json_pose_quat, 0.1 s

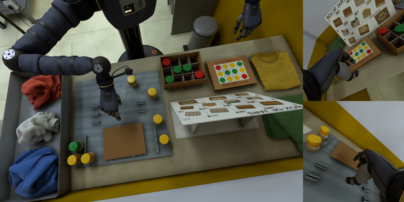R 520 -294 104, 17 -5 -98, 90 -39 18, 43, tips 15 7 125, 15 86 125, 7 44 74, -10 40 66, -22 39 60. L 473 378 153, 0 0 -100, -94 33 0, 13, tips 15 -27 124, 15 -66 125, 7 -44 74, -10 -40 66, -22 -39 59. Base. Camera 729 -193 733, -27 8 -96, 47 88 -6
{"right": {"position": [0.520, -0.294, 0.104], "rotation": [0.070, 0.831, 0.549, 0.058], "gripper": 0.043, "thumb": [0.015, 0.007, 0.125], "index": [0.015, 0.086, 0.125], "middle": [0.007, 0.044, 0.074], "ring": [-0.010, 0.040, 0.066], "little": [-0.022, 0.039, 0.060]}, "left": {"position": [0.473, 0.378, 0.153], "rotation": [0.001, 0.580, -0.815, -0.001], "gripper": 0.013, "thumb": [0.015, -0.027, 0.124], "index": [0.015, -0.066, 0.125], "middle": [0.007, -0.044, 0.074], "ring": [-0.010, -0.040, 0.066], "little": [-0.022, -0.039, 0.059]}, "base": [0.000, 0.000, 0.000]}

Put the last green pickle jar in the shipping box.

{"right": {"position": [0.528, -0.347, 0.103], "rotation": [0.051, 0.868, 0.487, 0.082], "little": [-0.021, 0.039, 0.060]}, "left": {"ring": [-0.010, -0.041, 0.065]}}
